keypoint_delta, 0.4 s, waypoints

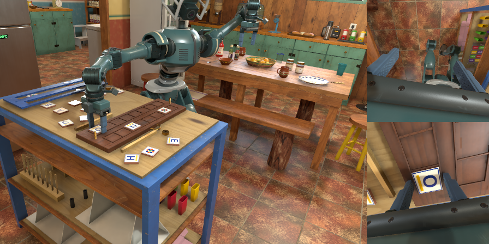R -306 506 954, 1 100 1, 84 0 -55, 60. L 386 247 1610, 0 100 0, -74 0 -68, 110. Base. Camera 557, 3 43 90, 100 -7 0

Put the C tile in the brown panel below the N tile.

R491470506498500498499500499 B500500500
